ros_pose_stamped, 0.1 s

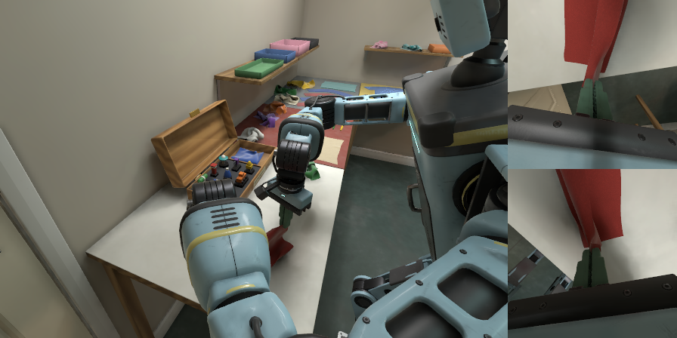R 392 82 882, 0 1 -100, 91 -41 -1, 2. L 479 289 883, 1 0 -100, -92 39 -1, 2. Base. Camera 295 573 1374, 31 -78 -55, -92 -38 3
right_pose: {position: {x: 0.3916, y: 0.0825, z: 0.8823}, orientation: {x: -0.838, y: -0.545, z: -0.003, w: 0.007}}
right_gripper: {position: 0.0021}
left_pose: {position: {x: 0.4789, y: 0.2893, z: 0.8825}, orientation: {x: -0.553, y: 0.833, z: -0.003, w: 0.001}}
left_gripper: {position: 0.0021}
base: {forward: 0.0000, left: 0.0000, turn_left: 0.000}

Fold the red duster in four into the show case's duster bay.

right_pose: {position: {x: 0.3641, y: 0.0933, z: 0.8823}, orientation: {x: -0.837, y: -0.546, z: 0.001, w: 0.007}}
right_gripper: {position: 0.0047}
left_pose: {position: {x: 0.4538, y: 0.3021, z: 0.8815}, orientation: {x: -0.554, y: 0.832, z: -0.001, w: 0.000}}
left_gripper: {position: 0.0040}
base: {forward: -0.0001, left: -0.0001, turn_left: 0.000}
